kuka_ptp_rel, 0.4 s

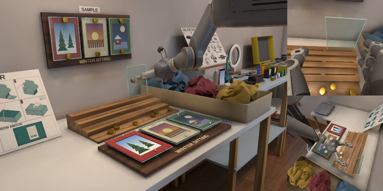R joints 73 76 28 112 -17 -63 78, 599 -349 190, 89 -25 -39, -27 -96 1, 142, tips 0 -83 176, 30 81 178, 0 82 178, -30 81 178. Torso joints 985. Camera 16 666 401, 50 -83 -25, -86 -51 -3

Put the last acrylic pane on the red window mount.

PTP_REL {A1 0.63, A2 15.77, A3 2.33, A4 -19.68, A5 -14.58, A6 -8.69, A7 9.49}
GRIP(142.1)
